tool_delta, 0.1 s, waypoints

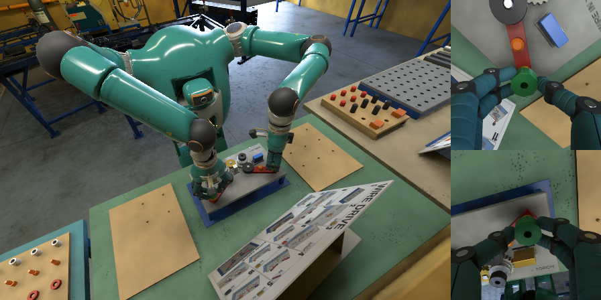R -78 539 326, -1 100 1, -96 0 -26, 22, tips 0 -19 145, 12 21 146, -12 18 146. L 121 539 428, 0 100 0, 29 0 96, 21, tips 0 19 144, 12 -19 146, -12 -19 146. Base. Camera 650, -5 74 67, 100 7 0

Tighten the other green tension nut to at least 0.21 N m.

R502501500500501499485t500514495i500488496m500490497 L500500498500500500485t500487495i500511496m500511496 B499500500
